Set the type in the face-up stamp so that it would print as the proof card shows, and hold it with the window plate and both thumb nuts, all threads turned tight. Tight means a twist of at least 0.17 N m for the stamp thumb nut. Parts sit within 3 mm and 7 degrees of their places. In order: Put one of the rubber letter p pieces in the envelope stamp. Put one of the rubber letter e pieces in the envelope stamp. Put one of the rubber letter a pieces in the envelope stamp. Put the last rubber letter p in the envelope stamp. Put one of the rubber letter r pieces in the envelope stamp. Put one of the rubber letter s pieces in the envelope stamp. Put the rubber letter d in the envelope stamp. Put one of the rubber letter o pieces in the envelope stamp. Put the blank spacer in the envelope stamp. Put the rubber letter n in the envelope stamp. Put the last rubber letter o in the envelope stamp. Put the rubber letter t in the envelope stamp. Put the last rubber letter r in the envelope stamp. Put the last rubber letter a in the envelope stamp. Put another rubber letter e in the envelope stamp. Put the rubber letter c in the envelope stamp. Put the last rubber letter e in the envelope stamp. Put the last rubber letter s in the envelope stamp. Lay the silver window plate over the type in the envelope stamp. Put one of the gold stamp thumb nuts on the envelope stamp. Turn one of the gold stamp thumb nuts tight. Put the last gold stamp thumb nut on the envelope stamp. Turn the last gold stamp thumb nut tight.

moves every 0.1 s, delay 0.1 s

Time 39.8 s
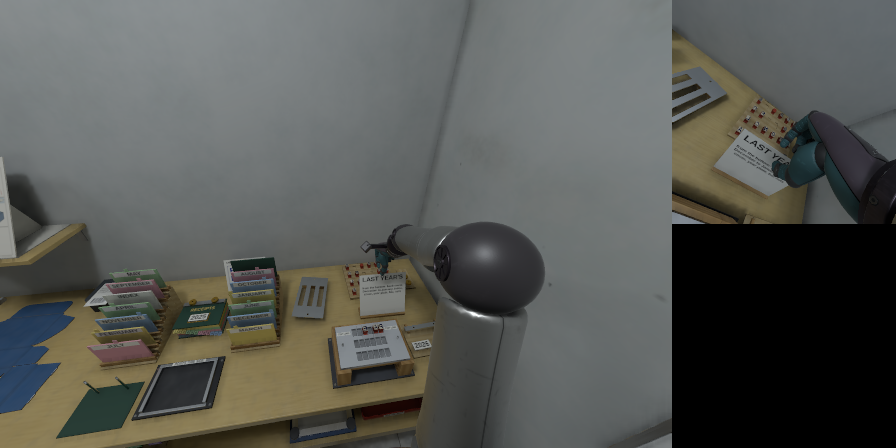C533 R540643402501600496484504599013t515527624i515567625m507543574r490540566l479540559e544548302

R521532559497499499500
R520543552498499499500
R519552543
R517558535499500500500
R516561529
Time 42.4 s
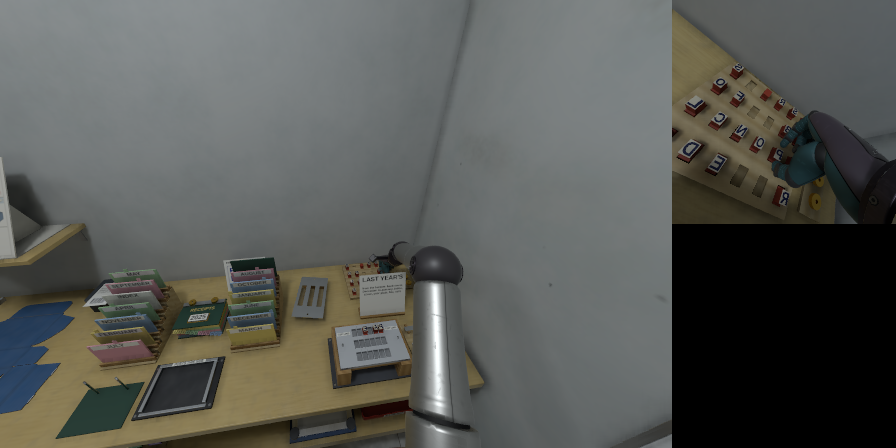C533 R552688432502600491483509598012t515527624i515566625m507543574r490540566l479540559e553585336

R500505499i500496500
R500503499t500503500i500497500
hold
Rt500500501i500499500
Rt500503499i501495498m500500499
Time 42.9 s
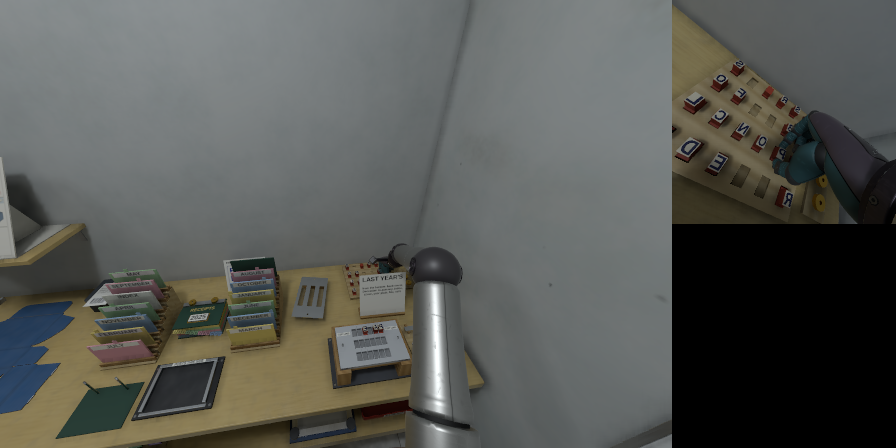C533 R552689432502600492483509598007t515530624i515562625m507543574r490540566l479540559e553586336

Rt501509498i502490497m500500497r500500497l500500498
Rt501513496i502487496
R500497499m500500497r500500497l501500497
R500486499t501513496i502488496m500500497r500500497
R500472498m500500497r500500497l501501498
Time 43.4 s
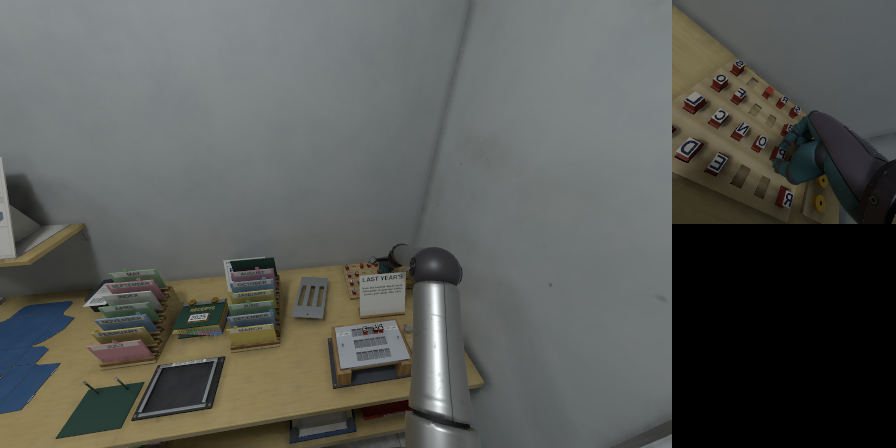C533 R552689432502600492483509598005t515532624i516560625m507544570r490540562l479540556e553586336

R498456495i502487496m500500497r500500497l500500498
R495445490m500500497r500500497l500500498
R491438482
R487434474m500500497r500501497l500501498
R484432468t501511497i502488496m500500497l500501498
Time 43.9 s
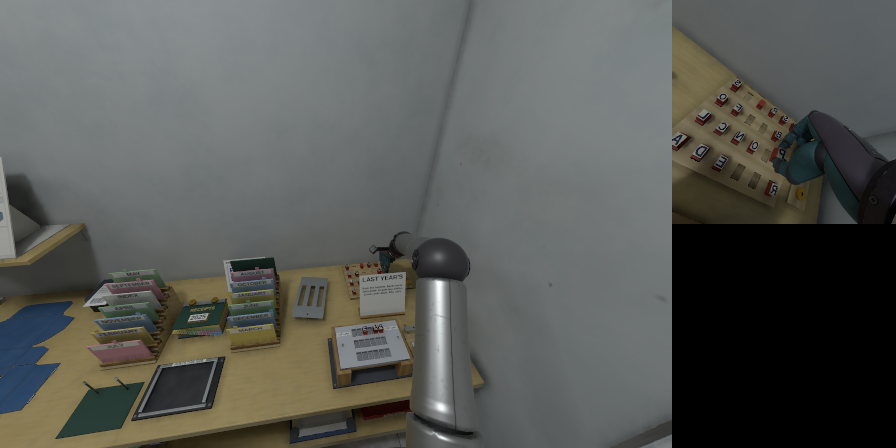C533 R550669428502600492483508598005t515532624i516560625m507544566r490540558l479540553e550572328

R482432464
R481436459t501510497i501489496m500501498r499501499l500501499
R480441454i501490496l500501499
R479451445t501509498r499501499
R478462438t501510497r500502499
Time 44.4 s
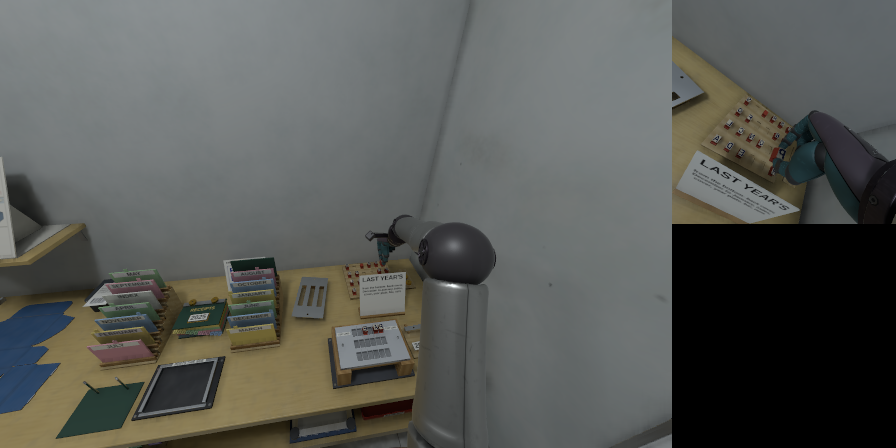C533 R543645412502600492483508598006t515531624i516560625m507545563r490542556l478542551e545553310

R477477431499501500500t502512496i502488496
R477491428t502513496
R478505427
R479517428i502487496
R481528431
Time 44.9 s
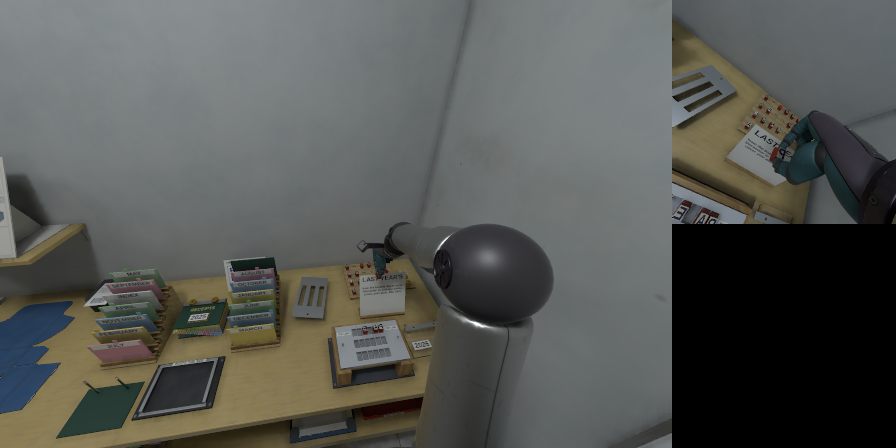C533 R535642386502600492484508598006t515532624i516560625m507545563r490543556l478542551e541542288

R483537434
R485543437
R486546442
R490544455500501500500
R494538470
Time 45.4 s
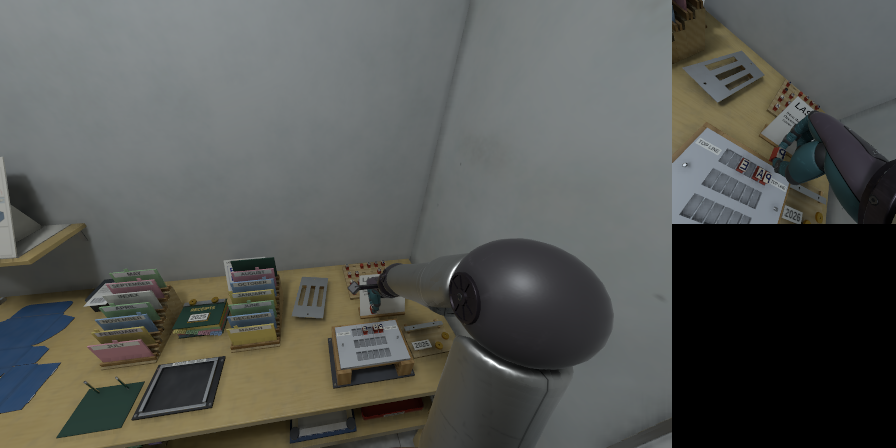C533 R529657363502600492484509598006t515532624i516560625m507545563r490543556l478542551e540539280

R498527484
hold
Rt501511497i502488496
hold
hold
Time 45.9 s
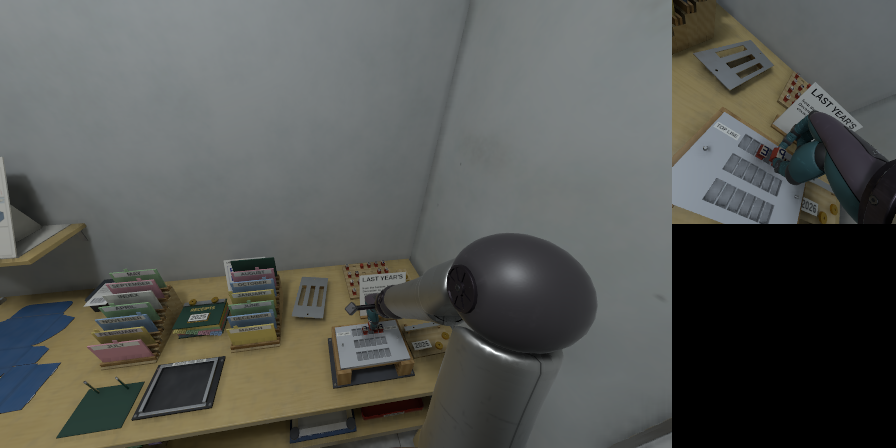C533 R529664359502600491485509598006t515532624i516560625m507545563r490543556l478542551e541540283

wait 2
R500505499503500501500
R500509498506500501500
R501511498506500501500
R501511498
R500509499
